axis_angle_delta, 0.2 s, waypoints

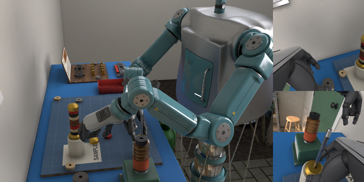R 427 138 103, -25 34 -91, 81 59 0, 25, tips 16 19 125, 16 73 126, 6 45 63. L 605 203 187, 0 -42 -91, -100 -1 0, 31, tips 15 -15 124, 16 -78 125, 6 -43 74. Base. Camera 784 953 696, -35 -84 -42, -93 38 1

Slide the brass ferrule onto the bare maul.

right position: 0.0 0.0 -0.2; rotation: -0.03 -0.49 -0.87 0.1; gripper: 1.1; thumb: -0.1 0.3 -0.1; index: 0.0 -0.4 -0.1; middle: 0.0 0.0 0.1
left position: 0.0 0.0 0.0; gripper: 3.1; thumb: 0.0 0.0 0.0; index: 0.0 0.0 0.0; middle: 0.0 0.1 0.0
